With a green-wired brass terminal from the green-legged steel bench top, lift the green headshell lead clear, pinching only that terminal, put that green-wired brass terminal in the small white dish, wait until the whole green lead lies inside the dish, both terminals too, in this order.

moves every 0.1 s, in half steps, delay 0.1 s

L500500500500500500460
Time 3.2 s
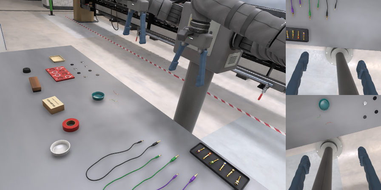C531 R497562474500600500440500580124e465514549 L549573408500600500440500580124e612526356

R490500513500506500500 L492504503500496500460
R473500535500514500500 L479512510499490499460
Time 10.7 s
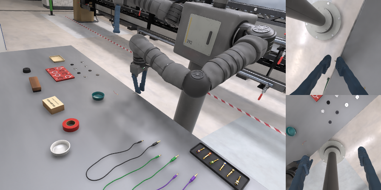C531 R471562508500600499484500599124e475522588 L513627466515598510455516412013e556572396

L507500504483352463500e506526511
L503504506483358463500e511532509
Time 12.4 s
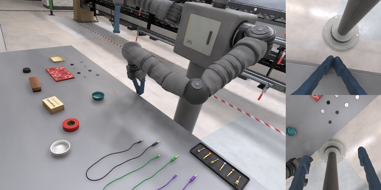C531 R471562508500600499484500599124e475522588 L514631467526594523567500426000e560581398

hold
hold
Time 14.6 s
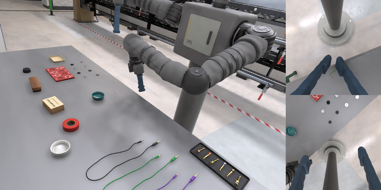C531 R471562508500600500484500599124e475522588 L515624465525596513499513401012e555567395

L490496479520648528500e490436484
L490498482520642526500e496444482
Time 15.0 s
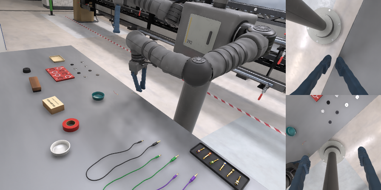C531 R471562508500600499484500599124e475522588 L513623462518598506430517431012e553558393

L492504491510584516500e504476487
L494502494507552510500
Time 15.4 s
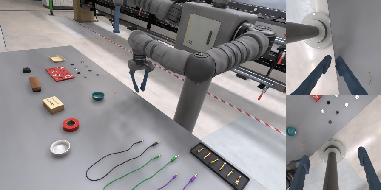C531 R471562508500600499484500599124e475522588 L512624461513599505409514461012e554555391

hold
hold
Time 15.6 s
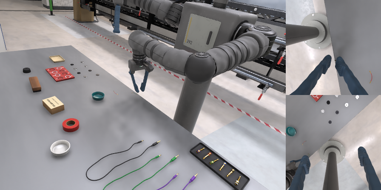C531 R471562508500600499484500599124e475522588 L512624461513599505408514463012e554555391

hold
L494514508500508500500
L490526516500516500500
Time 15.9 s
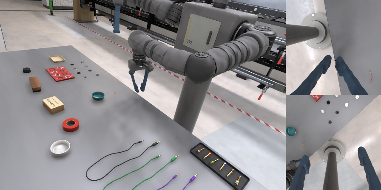C531 R471562508500600499484500599124e475522588 L512624461513599505408514463012e554555391

L490532516500516500500
L493528510
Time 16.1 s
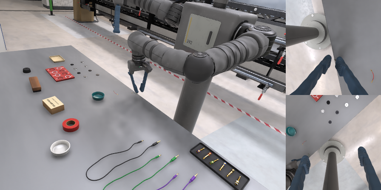C531 R471562508500600500484500599124e475522588 L511626463514599504406514468012e552556393

L497522503
L499516501
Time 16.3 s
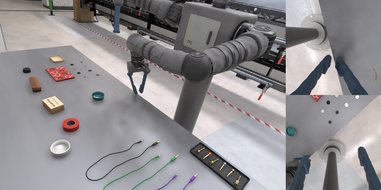C531 R471562508500600500484500599124e475522588 L511628463514599504406514469012e552556394

L499512501
hold
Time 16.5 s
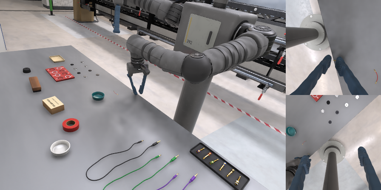C531 R471562508500600499484500599124e475522588 L511629463514599504406514469012e552557394

L500504500
hold
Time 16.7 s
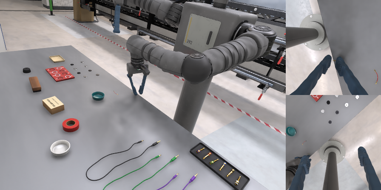C531 R471562508500600499484500599124e475522588 L510629463514599504406514469012e552557394

hold
hold
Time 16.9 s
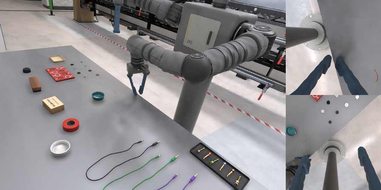C531 R471562508500600499484500599124e475522588 L511629463513599504406514469012e552557394

hold
hold
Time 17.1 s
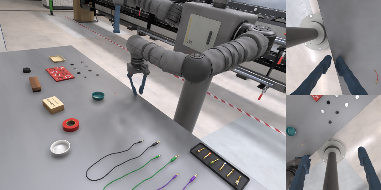C531 R471562508500600499484500599124e475522588 L511629463513599504406514469012e552557394

L501504504500484500500
L503504508500466500500
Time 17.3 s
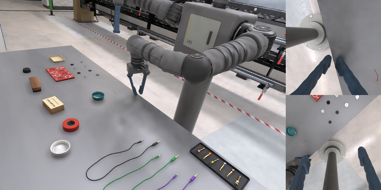C531 R471562508500600499484500599124e475522588 L511629463513599504406514468012e552557394

L504504510500450500500
L504502513500442500500
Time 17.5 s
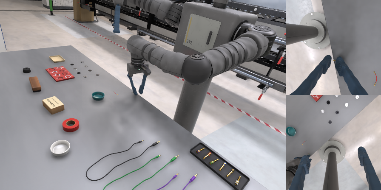C531 R471562508500600499484500599124e475522588 L511629464513599506410514458012e553559394

L507504513500444500500
L506504511500450500500
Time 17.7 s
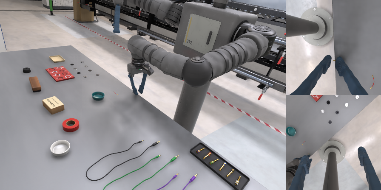C531 R471562508500600499484500599124e475522588 L511629465511599508418514445012e554561393

L506504509500466500500
L506502506
